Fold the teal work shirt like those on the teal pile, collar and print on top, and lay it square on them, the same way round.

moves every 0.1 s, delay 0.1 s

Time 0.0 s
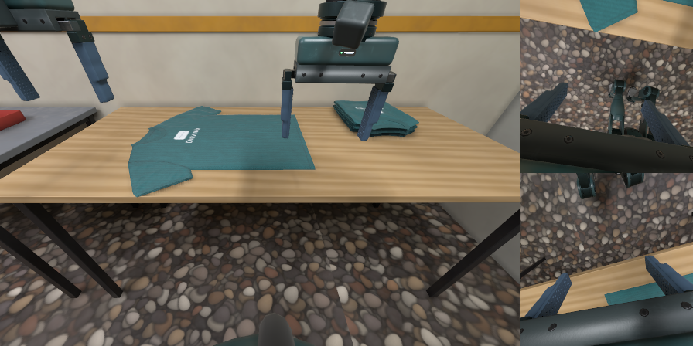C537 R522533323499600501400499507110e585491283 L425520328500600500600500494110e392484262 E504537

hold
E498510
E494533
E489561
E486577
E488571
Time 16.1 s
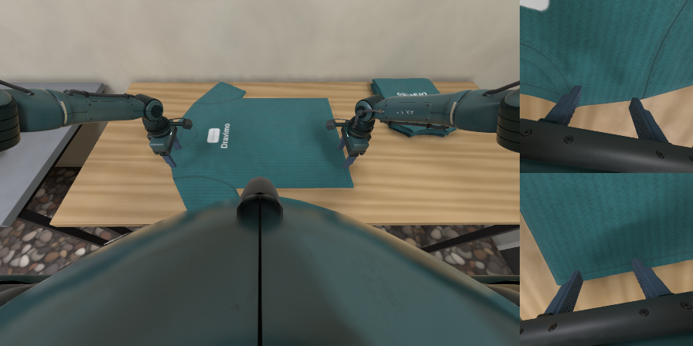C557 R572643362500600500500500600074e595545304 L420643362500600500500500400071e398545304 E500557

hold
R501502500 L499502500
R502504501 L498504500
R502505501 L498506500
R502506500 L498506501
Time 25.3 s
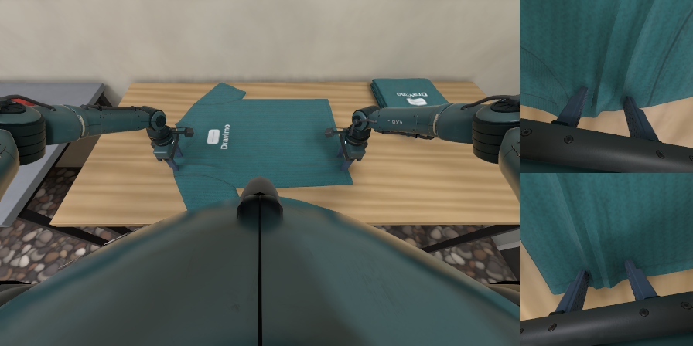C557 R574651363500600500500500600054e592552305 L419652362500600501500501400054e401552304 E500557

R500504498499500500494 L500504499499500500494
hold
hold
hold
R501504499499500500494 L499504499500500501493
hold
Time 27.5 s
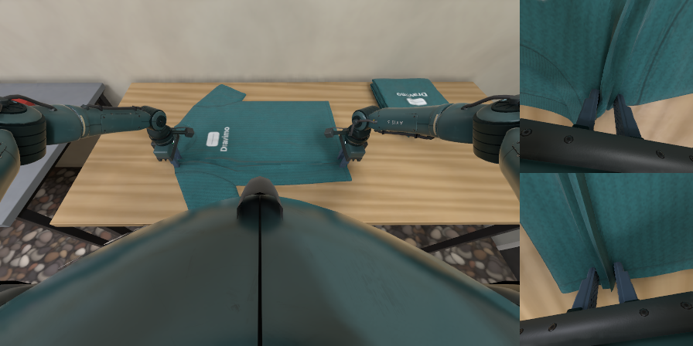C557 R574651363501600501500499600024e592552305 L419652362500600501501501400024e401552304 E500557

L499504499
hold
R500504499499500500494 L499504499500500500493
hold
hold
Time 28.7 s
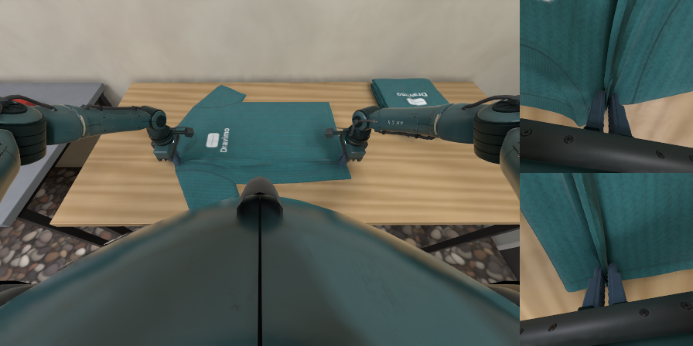C557 R574651362500600500500500600007e592552305 L419652362500600500500500400008e401552304 E500557

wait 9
R501503500
hold
R501504500
hold
hold
hold
hold
hold
hold
hold
R501503500
hold
R501504500
hold
hold
hold
hold
hold
hold
hold
R501503500
hold
R501504500
hold
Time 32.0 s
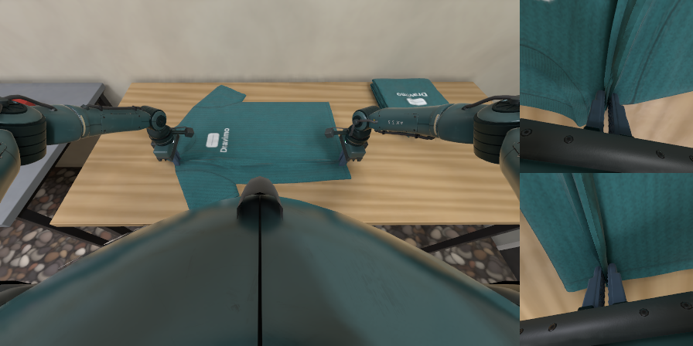C557 R574651362500600500500500600007e592552305 L419652362500600500500500400008e401552304 E500557

hold
hold
hold
hold
hold
hold
hold
R501503500
hold
R501504500
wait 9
R501498500 L499498499
R501492500 L499492499
R501485500 L499484500
R500479500 L499478499
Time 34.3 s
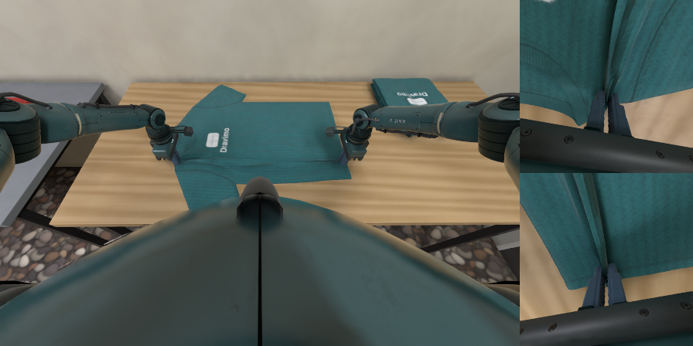C557 R574649362500600500500500600007e593551304 L419650361500600500500500400007e400551303 E500557

R500476500 L500475499
R500476500 L500475499
R501476500 L500475499499501500500
R500476499499499500500 L500475498e493483498
R500476498 L500476497e492483496
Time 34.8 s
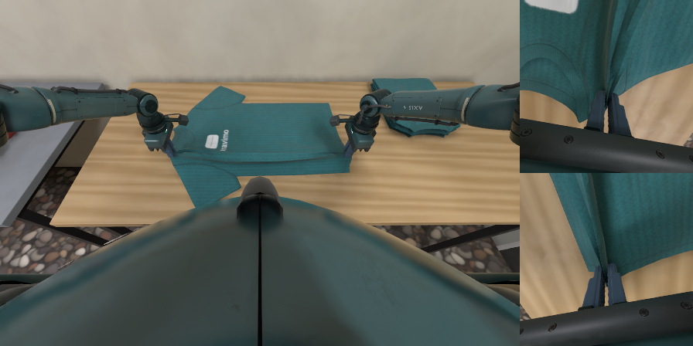C557 R574637362500600500500500600007e598543303 L419637361500600500500500400007e395543302 E500557

R500476498 L500476497e491484494
R500476497 L500476497e492486495
R500476497 L500476497e492485494
R500476497 L500476496e492486495
R500476497 L500475496e493487494
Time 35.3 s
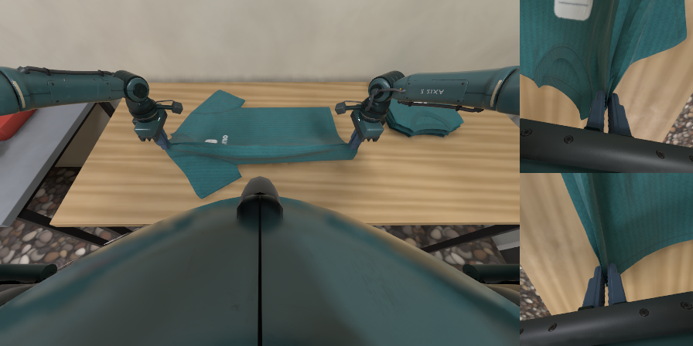C557 R574624360500600500499500600007e602535301 L419624360500600500500500400007e391535300 E500557

R500476496 L500476496e492487492
R500475495 L500476496e493487493
R500475495 L500476495e494487494
R500476494 L500476495
R500478495 L500479495
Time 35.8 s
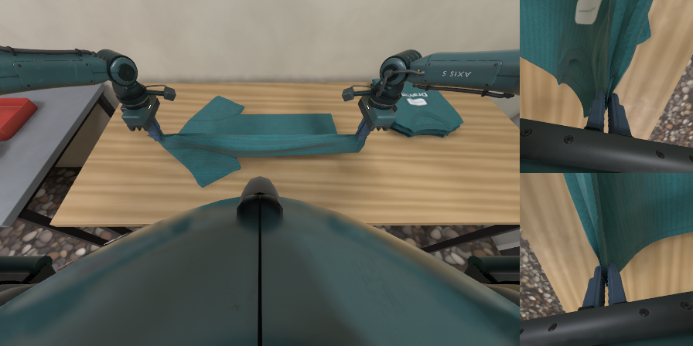C557 R574612358500600500499500600007e606528298 L419612357500600500500500400007e387529296 E500557

R500481496 L500482496
R500486496 L500486497
R500490497 L500490498
L500495499
R500498500
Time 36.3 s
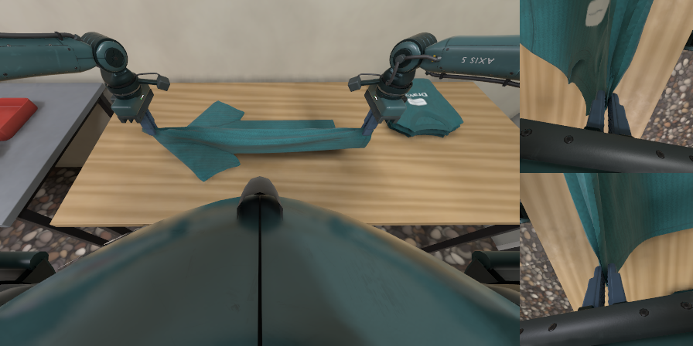C557 R574604356500600500499500600007e608524295 L419604356500600500500500400007e385525293 E500557

hold
L499500500
hold
hold
L500500500
hold
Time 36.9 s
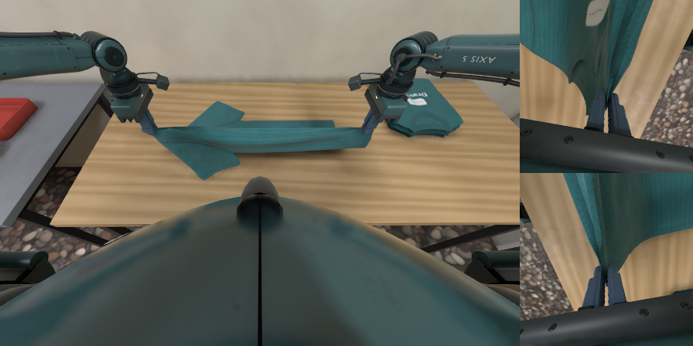C557 R574604356500600499499501600007e608524295 L419604356500600499500499400007e384525293 E500557

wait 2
R500493498501500500500 L500494498501500500500
R500486496502501500500 L500486495502500500500
R501478493503501500500 L500478492503500500500
R500474490503500500500 L500474491503500500500
R500472490503500500500e510486485 L500472490503500500500e490487484
R500472489503500500500 L500472489503500500500e491487485
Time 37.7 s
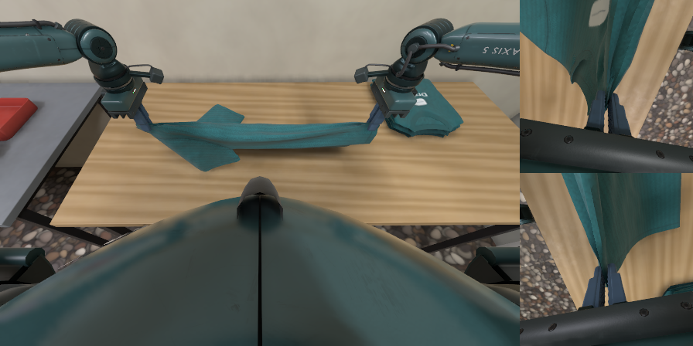C557 R574596354500600503500497600007e612521290 L419596353500600503500503400007e381522289 E500557

R500472489503500500500 L500472489503499500500
R500472488503500499500 L500472489503500500500
R500473488503500500500 L500473488503500500500
R500474488503500500500 L500473488503500500500
R501474488503500500500 L500473488503500500500
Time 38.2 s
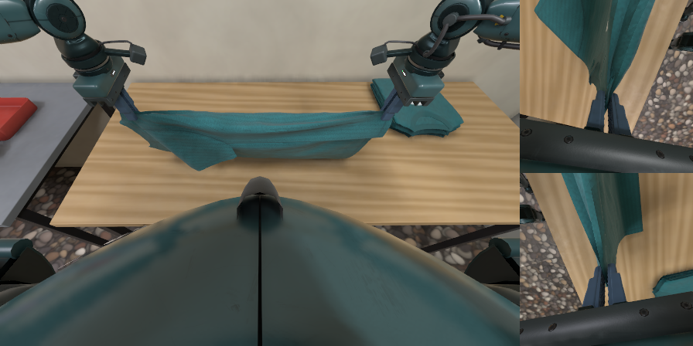C557 R573581348500600509500491600006e617515282 L419581347500600509500509400007e376517281 E500557

R500474488503500500500 L500474487503500500500
R500473487503500500500 L500474487504500500500
R500474486503500500500 L500474487504500500500e493494484
R500474486504500500500 L499474486503500500500
R500475486504501500500 L500475486503500500500
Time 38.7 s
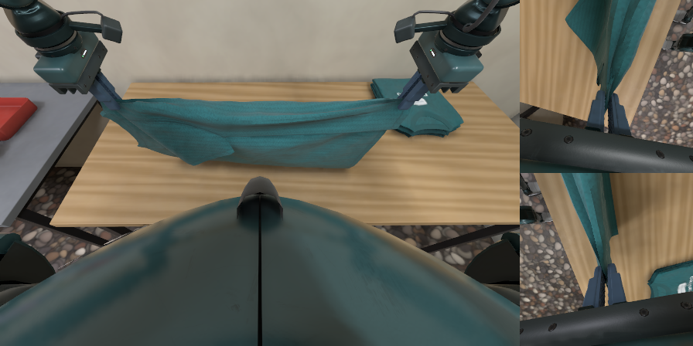C557 R574567341500599515499485599006e621513274 L419567341500599516500516401007e372515273 E500557

R500475486503500500500 L500475485503500500500
R500475486503500500500e504496487 L500475485503500500500
R500475485503500500500e504495486 L500475486503500500500
R500476485503500500500 L500476486503500500500
R500476485503500500500 L500476485503500500500
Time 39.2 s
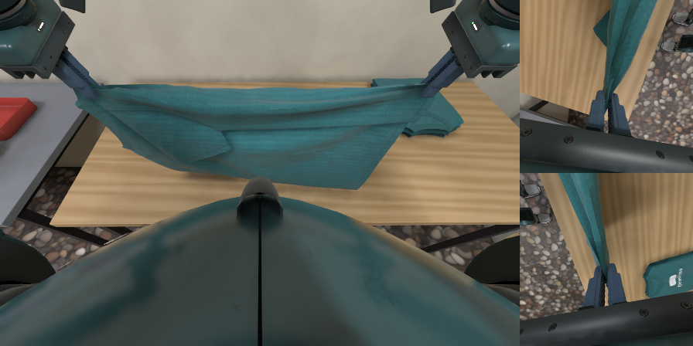C557 R574554333500598522500478598006e624512267 L419554333500598522500522402007e369514266 E500557

R500476485504500499500 L500476484504500500500
R500476484504500499500 L500476484504500500500
R500476484504500500500 L500477484504500500500
R500477484504500500500 L500477484504500500500
R500477483505500500500 L500477483504500500500
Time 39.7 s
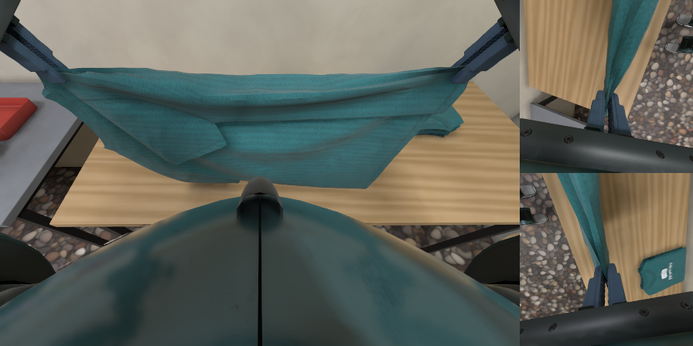C557 R573540324500596530500470596006e626512260 L419541324500596529500529404007e367514259 E500557

R500477482505500500500 L500477482504500500500e498498489
R500477482504500500500 L499477482505500500500e498498488
R500478481504500500500 L500478481505500500500
R500478481504500500500 L500478481505500500500
R500478481505500500500 L500478481504500500500
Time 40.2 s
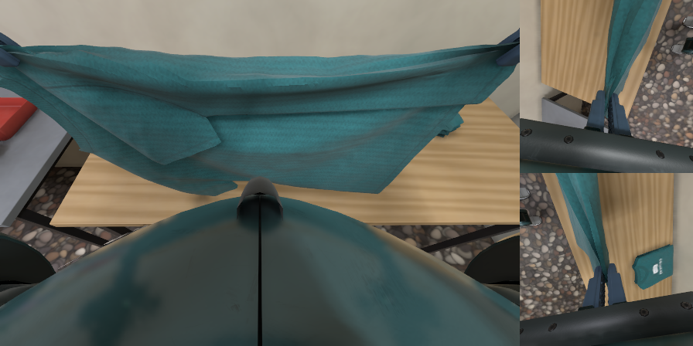C557 R573529315500593538500462593006e627512255 L419529314500593538500538407007e366514253 E500557

R500478480505500500500 L500478481504500500500
R500479480504500500500 L500479480504500500500
R500479480504500500500 L500480479504499500500
R499481482504500500500 L499482481504499500500
R500485484503500500500 L499484485504500500500
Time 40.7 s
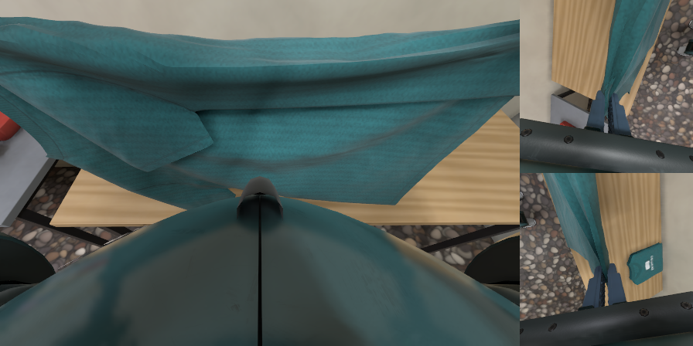C557 R573518305500590544500456590006e628512252 L419519305500590544501544410007e365513250 E500557

R500489488502500499500 L500488489
R500492492 L500492492501500500500
R500495496501500500500 L500496495
hold
hold
